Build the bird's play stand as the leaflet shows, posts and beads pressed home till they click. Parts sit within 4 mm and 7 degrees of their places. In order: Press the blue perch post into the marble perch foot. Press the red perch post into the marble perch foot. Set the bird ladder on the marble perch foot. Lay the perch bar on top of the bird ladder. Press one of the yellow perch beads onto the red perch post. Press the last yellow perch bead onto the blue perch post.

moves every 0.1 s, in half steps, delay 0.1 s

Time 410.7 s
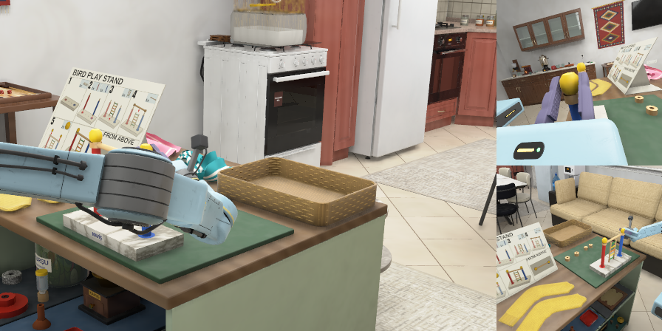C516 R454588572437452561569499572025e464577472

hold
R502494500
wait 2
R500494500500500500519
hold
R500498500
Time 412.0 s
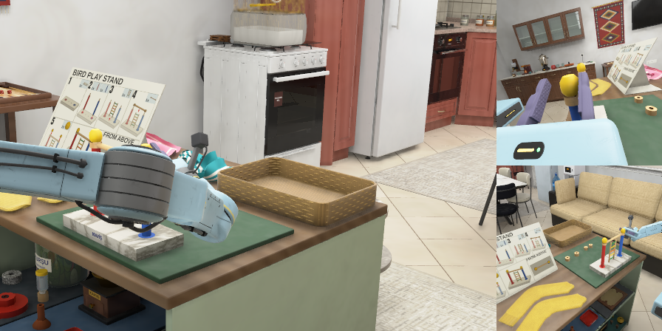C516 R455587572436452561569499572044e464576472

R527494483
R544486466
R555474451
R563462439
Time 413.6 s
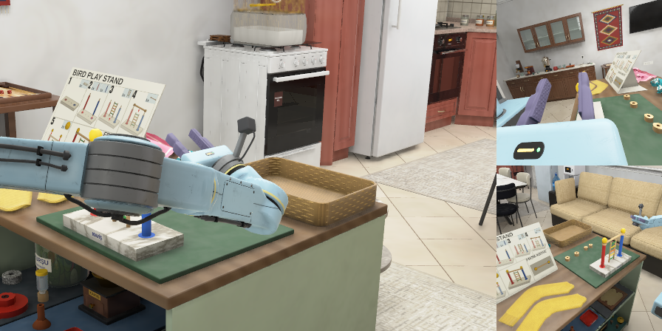C516 R476575553436452561569499572044e462570462

hold
hold
hold
hold
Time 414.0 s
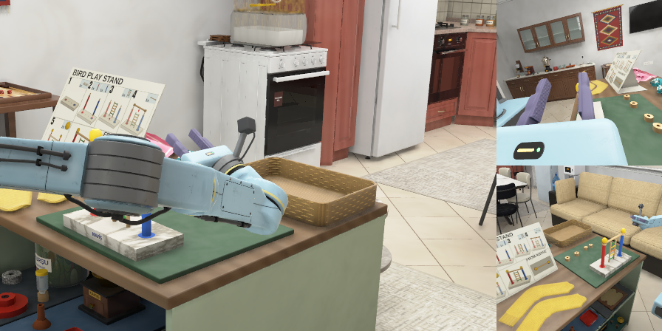C516 R476575553436452561569499572044e462570462

done
